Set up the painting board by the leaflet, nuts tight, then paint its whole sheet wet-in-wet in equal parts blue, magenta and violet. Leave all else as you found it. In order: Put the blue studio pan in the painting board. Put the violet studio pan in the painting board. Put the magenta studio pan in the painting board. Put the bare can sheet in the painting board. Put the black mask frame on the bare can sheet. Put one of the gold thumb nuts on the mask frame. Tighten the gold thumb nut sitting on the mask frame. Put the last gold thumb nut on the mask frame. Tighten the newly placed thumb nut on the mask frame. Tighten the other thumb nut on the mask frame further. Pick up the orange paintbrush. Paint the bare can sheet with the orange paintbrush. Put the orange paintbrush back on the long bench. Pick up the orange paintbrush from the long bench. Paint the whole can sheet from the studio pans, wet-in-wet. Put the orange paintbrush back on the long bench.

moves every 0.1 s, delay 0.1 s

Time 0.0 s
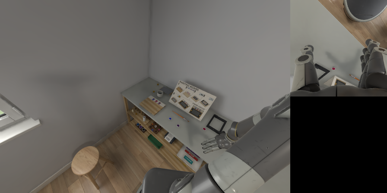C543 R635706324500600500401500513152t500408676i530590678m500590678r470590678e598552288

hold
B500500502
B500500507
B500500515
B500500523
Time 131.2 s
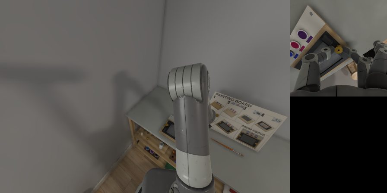C543 R585689337500600497511497401024t500475676i530609668m500523678r470610669e530544309

R500500500500454500500
R500500500501445500500i500505497m500501500r500505497
R500500500501443500500
R501499500500443500500
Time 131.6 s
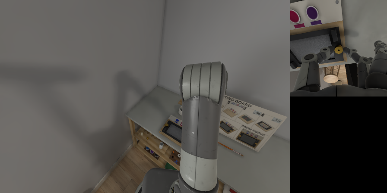C543 R585690337502600499572498431027t500474676i530612667m500524678r470613667e536540305

R500499500500443500500i500505496r500505496
R500500500500443501500i500507494r500507494
R500500500500448501500i500508494r500507494
R500500501500468500500i500507495r500506495
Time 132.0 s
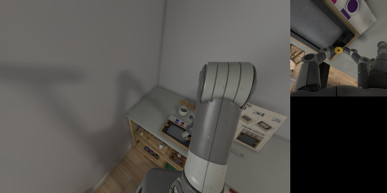C543 R585689337502600500599498511027t500474676i530618662m500524678r470619662e545537300

R500499500500490500500i500504497
Rr500502498
hold
R500501500500504500500t500504500i500501499m500495500
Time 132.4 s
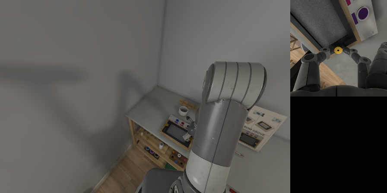C543 R585689338502600501595498530027t500474676i530623658m500524678r470623658e548537298

R500501500500525500500t500505500m500494500
R500500500500547500500
R500500500500556500500t500501499m500498499
R500500500500558500500t500504498i500501499m500493497r500503498
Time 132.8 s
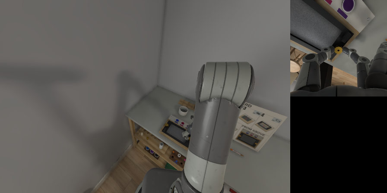C543 R585689337502600500598498482022t500476676i530623659m500521679r470621660e545537300

R500500500500558500500t500508497i500497502m500487495r500499501
R499500500499557499500t500510497i500493506m500484494r500494505
R499500500499557499500i500491507r500492506
R499500500500553500500i500493505r500491507
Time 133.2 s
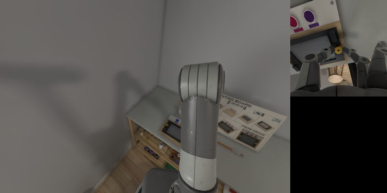C543 R585690337501600498547497412020t500477675i530616665m500520678r470619662e535541306

R499499500500533500500i500494504m500484494r500493505
Ri500495504r500492505
Ri500494504
R499499500500499500500r500494504
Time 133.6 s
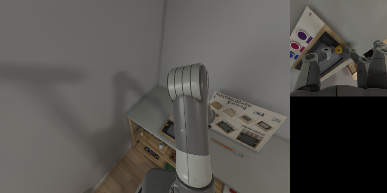C543 R585690337500600497508497400020t500477676i530609670m500520678r470608670e529544310

Ri500497501r500493504
Rt500507498i500499500m500488496r500495503
Rt500502499i500501499m500496499r500500499
R499500500500498500500t500499500i500502499m500501500r500505497
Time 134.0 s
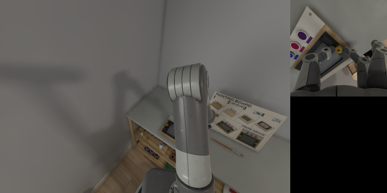C543 R585690337500600497508497400020t500477676i530604672m500520678r470602674e529544310

Rt500498500m500502500r500505497
R500500500500494500500t500497500i500501500m500502500
R500500500500474500500
R500500500500453500500t500499500
